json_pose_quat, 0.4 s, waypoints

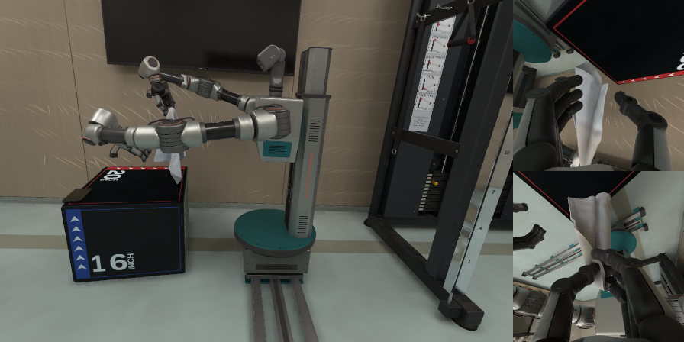R 569 -112 809, -37 19 -91, -46 -89 0, 0, tips 0 -5 145, 23 -1 144, 0 12 149, -23 0 145. L 652 62 630, -32 -63 -71, 89 -46 0, 48, tips 0 34 145, 23 -32 147, 0 -32 146, -23 -32 147. Base. Camera 203 1261 944, -7 -95 -29, -100 5 6
{"right": {"position": [0.569, -0.112, 0.809], "rotation": [0.049, -0.949, 0.229, 0.209], "gripper": 0.000, "thumb": [0.000, -0.005, 0.145], "index": [0.023, -0.001, 0.144], "middle": [0.000, 0.012, 0.149], "ring": [-0.023, 0.000, 0.145]}, "left": {"position": [0.652, 0.062, 0.630], "rotation": [0.200, 0.790, 0.481, -0.325], "gripper": 0.048, "thumb": [0.000, 0.034, 0.145], "index": [0.023, -0.032, 0.147], "middle": [0.000, -0.032, 0.146], "ring": [-0.023, -0.032, 0.147]}, "base": [0.000, 0.000, 0.000]}

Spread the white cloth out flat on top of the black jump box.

{"right": {"thumb": [0.000, 0.005, 0.139], "index": [0.023, -0.002, 0.144], "middle": [0.000, -0.001, 0.144], "ring": [-0.023, -0.001, 0.145]}}
